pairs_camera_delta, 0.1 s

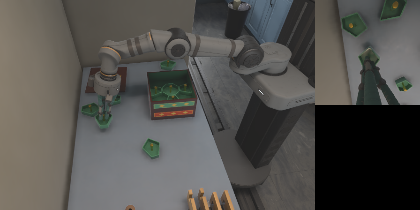R -234 46 1029, -23 78 58, 54 -40 74, 13. Base. Camera 856, 0 -69 -73

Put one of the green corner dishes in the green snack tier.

position x=+24 y=-40 z=-13 rotation rx=+0.0 ry=-3.3 rz=-3.8 grip=-4 | base forward=+0 left=+0 turn_left=+0.0
